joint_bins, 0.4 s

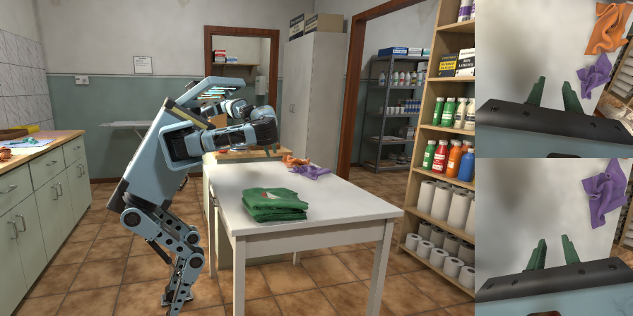R joints 135 32 -87 111 85 -88 -21, 519 -97 978, 34 6 -94, 93 15 34, 31. L joints 146 33 -101 112 -89 77 -25, 521 103 981, 35 -8 -93, 91 -21 36, 35. Torso joints 338. Base. Camera 7 -1364 1291, 24 94 -25, 97 -25 1

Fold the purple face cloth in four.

121 134 129 110 123 132 151 84 120 115 127 99 130 130 101 84 128 128 128 128
